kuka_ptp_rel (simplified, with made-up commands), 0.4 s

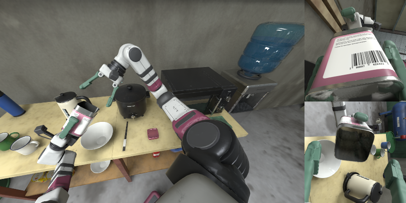R joints 53 40 109 99 -100 -66, 494 -133 405, 11 78 -62, 70 37 60, 100. L joints 48 -6 27 -50 94 -69, 506 -47 337, -11 -78 62, -70 51 51, 83. Torso joints 783. Camera 110 -60 659, 52 -53 -66, -71 -70 0

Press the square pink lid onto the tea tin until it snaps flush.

R: PTP_REL {A1 -8.96, A2 4.57, A3 8.61, A4 -3.26, A5 0.69, A6 8.90}
L: PTP_REL {A1 -0.08, A2 -0.05, A3 0.20, A4 -0.07, A5 -0.10, A6 0.07}
L: GRIP(74.1)
